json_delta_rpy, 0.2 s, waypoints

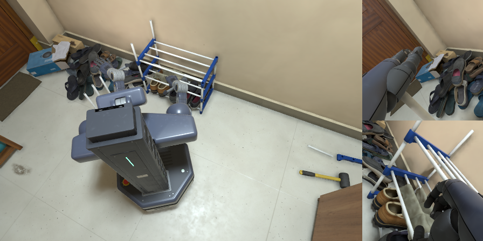R 537 -201 355, 32 11 -94, 90 28 34, 20, tips 17 22 107, 17 71 108, 6 44 74, -10 41 66, -22 39 60. L 636 194 497, 40 26 -88, -73 -49 -48, 29, tips 55 -104 74, 27 -143 97, 4 -153 102, -18 -145 97, -40 -123 85. Base. Camera -440 -174 1586, 48 -4 -88, -18 -98 -5

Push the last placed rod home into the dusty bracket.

{"right": {"position": {"x": 0.8, "y": 0.2, "z": -0.8}, "rotation": {"roll": 0.2, "pitch": 0.0, "yaw": 0.0}, "thumb": {"thumb_x": -0.1, "thumb_y": 0.0, "thumb_z": 0.0}, "index": {"index_x": -0.4, "index_y": -0.1, "index_z": 0.0}, "middle": {"middle_x": 0.0, "middle_y": 0.0, "middle_z": 0.1}, "ring": {"ring_x": 0.0, "ring_y": 0.1, "ring_z": 0.0}, "little": {"little_x": 0.3, "little_y": -0.1, "little_z": 0.0}}, "left": {"position": {"x": 0.8, "y": 2.7, "z": -30.4}, "rotation": {"roll": 0.5, "pitch": 1.0, "yaw": 0.3}, "thumb": {"thumb_x": -0.3, "thumb_y": -0.4, "thumb_z": 0.0}, "index": {"index_x": -0.1, "index_y": 0.3, "index_z": 0.0}, "middle": {"middle_x": 0.0, "middle_y": 0.0, "middle_z": -0.1}, "ring": {"ring_x": -0.1, "ring_y": 0.4, "ring_z": 0.6}, "little": {"little_x": 0.4, "little_y": 0.9, "little_z": 0.6}}, "base": {"forward": 0.1, "left": 0.0, "turn_left": 0.0}}
